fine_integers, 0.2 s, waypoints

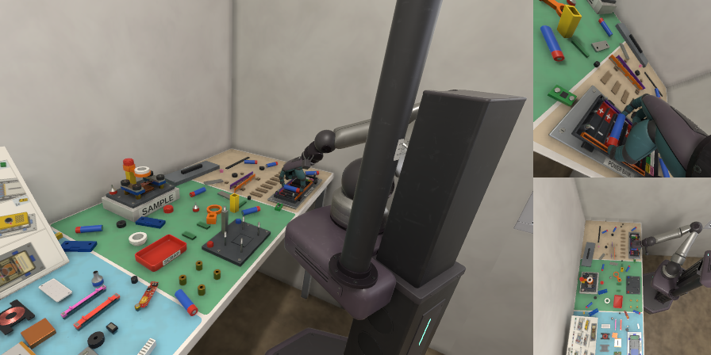R 432 -81 40, 9 -19 -98, 87 49 -1, 40, tips 16 9 124, 15 84 125, 6 45 62, -10 43 56, -22 42 51. Base. Camera -301 518 487, 77 -50 -41, -52 -85 6
43158,-8090,3959,14875,25577,-1745,4038,1565,935,12422,1508,8434,12531,599,4512,6235,-1012,4326,5576,-2210,4205,5053,0,0,0

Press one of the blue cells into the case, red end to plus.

43145,-8046,3574,14885,25573,-1740,2507,1562,1732,12421,1508,7632,12530,599,4514,6226,-1023,4348,5566,-2172,4207,5043,2,-9,0
